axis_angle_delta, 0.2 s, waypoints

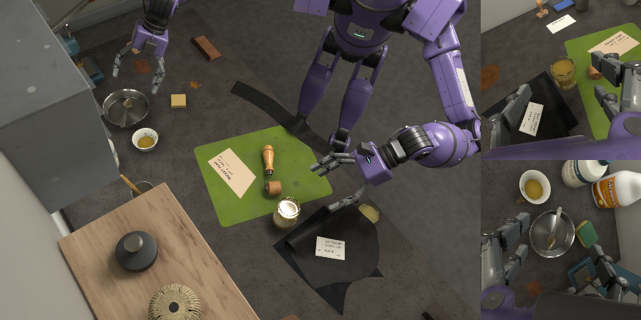R 609 -559 189, 45 -21 -87, 36 -85 39, 103. L 705 69 169, 49 -62 -61, -78 -63 0, 100. Camera 1301 -9 1148, -50 -14 -85, -39 92 8

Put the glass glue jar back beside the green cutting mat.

right position: 0.0 0.0 0.0
left position: -0.8 1.2 3.1; rotation: -0.51 0.56 -0.65 0.2
